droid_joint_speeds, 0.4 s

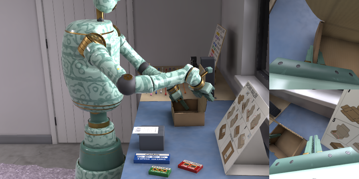R joints 57 44 -52 83 94 -62 -4, 620 -221 174, 50 50 -71, 71 -70 1, 5. L joints 42 19 -66 94 38 -97 99, 509 80 25, 56 6 -83, 9 -100 -1, 9. Torso joints 381. Base. Camera 482 -1861 702, -13 95 -28, 99 13 -4

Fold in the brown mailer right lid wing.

[0.12, -0.28, 0.02, -0.37, 0.44, -0.28, -0.63, 0.92, 0.00, 0.00, 0.00, 0.00, 0.00, 0.00, 0.00, 1.00, 0.000, 0.000, 0.000, 0.000]
